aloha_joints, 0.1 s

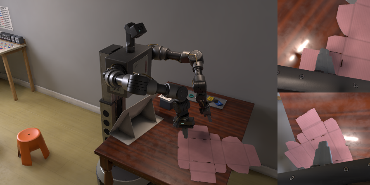R joints 115 35 -125 97 -59 9 53, 600 -293 239, 20 5 -98, -97 -12 -21, 0. L joints 96 3 -126 78 -60 -11 9, 647 120 109, 39 16 -91, 37 -93 0, 0. Torso joints 744. Base. Camera 921 -1431 1184, -42 76 -50, 87 49 1
[1.680, 0.045, -2.194, 1.361, -1.052, -0.199, 0.158, 0.00, 2.005, 0.618, -2.179, 1.688, -1.033, 0.162, 0.933, 0.00, 0.744, 0.000, 0.000, 0.000]

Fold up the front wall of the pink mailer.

[1.681, 0.047, -2.195, 1.370, -1.049, -0.209, 0.157, 0.00, 1.987, 0.628, -2.187, 1.693, -1.000, 0.125, 0.764, 0.00, 0.743, 0.000, 0.000, 0.000]
